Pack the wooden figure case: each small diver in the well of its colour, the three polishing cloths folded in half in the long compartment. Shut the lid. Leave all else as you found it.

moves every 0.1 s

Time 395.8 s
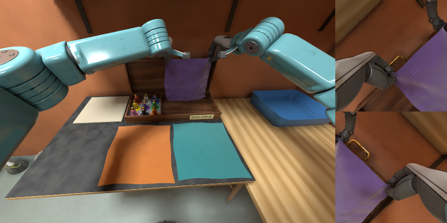C543 R551545386490586551483448584000t516543623i522555625m504553624e606542290 L501545383504586551493552415000t515456622i521445624m504445624e435526298 E497543

R499504500 L500503499
R500506497499500500500 L500506497499500500500
R500509494 L500509495
R501512492498500500500 L501512492498500500500
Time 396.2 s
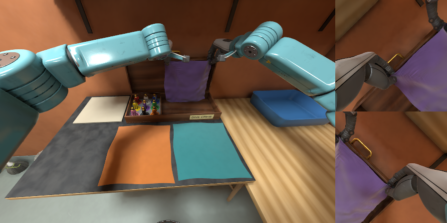C543 R551548384490586550483449584000t516543623i522555625m504553624e607543290 L501548381504586551493551414000t515456622i521445624m504445624e434527298 E497543

R501514491498500500500 L501515490498500500500
R501515489497500500500 L501516489497500500500
R500516488497500499500 L500515489497500501500e496502500
R501515488497500499500 L501515488497500501500e497501500
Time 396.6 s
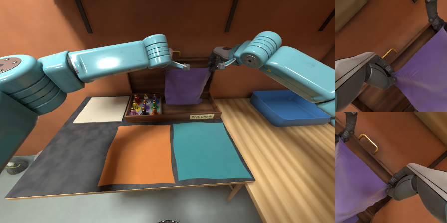C543 R551554379491588546482453586000t516543623i522555625m504553624e610545288 L501554377504588547493547412000t515456622i521445624m504445624e432529298 E497543

R501515488497500499500 L501515487496500500500e496502500
R501516488496500499500 L501515487496500500500
R501515487496500499500 L501515488496500500500
R501514487496500500500 L501515488496500501500
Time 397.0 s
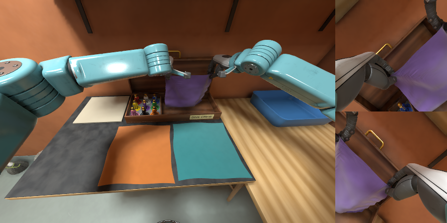C543 R551560374492590542482457589000t516543623i522555625m504553624e612547285 L502561371504590542492543410000t515456622i521445624m504445624e430530298 E497543

R501514487496500500500 L501514487496500501500
R501514487495500499500 L502514486496500500500
R501514486495500499500 L501514486495500500500
R501513486495500499500 L501513486495500500500
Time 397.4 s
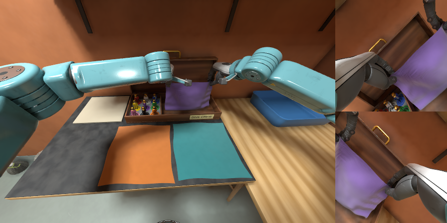C543 R552566369492593537482463591000t516543623i522555625m504553624e615548283 L502566366503593538492538408000t515456622i521445624m504445624e429533299 E497543

R502513486495500499500 L502513486495500501500
R501513486495500499500 L502512486495500501500
R501512486495500499500 L502511486495500501500
R501510488496500499500 L501510488495500500500
